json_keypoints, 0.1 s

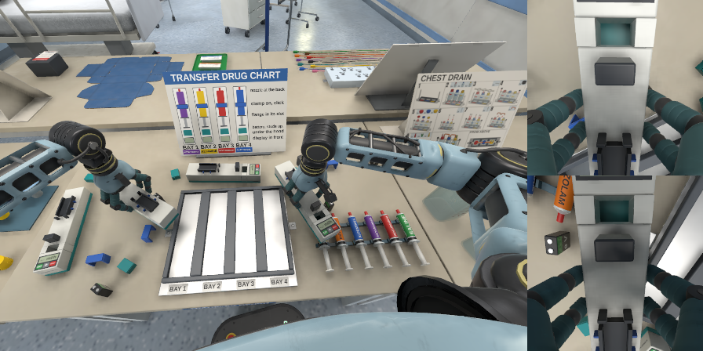R 408 -208 104, 4 -4 -100, -22 97 -4, 50, tips 19 -33 130, 19 33 131, -19 33 131, -19 -33 131. L 521 271 102, 1 -2 -100, 74 -67 2, 50, tips 19 32 130, 19 -33 131, -19 -33 131, -19 32 131. Base. Camera 128 -17 610, 59 -14 -79, -24 -97 0
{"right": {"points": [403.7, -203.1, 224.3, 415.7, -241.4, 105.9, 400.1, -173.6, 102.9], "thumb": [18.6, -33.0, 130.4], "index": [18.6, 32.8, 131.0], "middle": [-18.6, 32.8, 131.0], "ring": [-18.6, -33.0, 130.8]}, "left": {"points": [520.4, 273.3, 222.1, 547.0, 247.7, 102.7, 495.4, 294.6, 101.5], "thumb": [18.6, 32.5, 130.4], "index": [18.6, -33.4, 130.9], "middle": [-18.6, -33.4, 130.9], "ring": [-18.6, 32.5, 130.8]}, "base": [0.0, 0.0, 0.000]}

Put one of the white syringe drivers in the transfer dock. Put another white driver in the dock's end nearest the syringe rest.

{"right": {"points": [391.1, -164.2, 226.7, 396.8, -196.7, 108.2, 394.0, -142.6, 105.6], "thumb": [18.6, -13.4, 125.8], "index": [18.6, 0.3, 120.5], "middle": [-18.6, 0.2, 120.5], "ring": [-18.6, -2.0, 120.8]}, "left": {"points": [511.3, 264.0, 224.3, 535.2, 246.9, 104.9, 489.0, 275.2, 103.8], "thumb": [18.6, 14.3, 126.3], "index": [18.6, -1.9, 121.4], "middle": [-18.6, -1.9, 121.4], "ring": [-18.6, 1.8, 121.3]}, "base": [-0.1, 0.1, 0.000]}
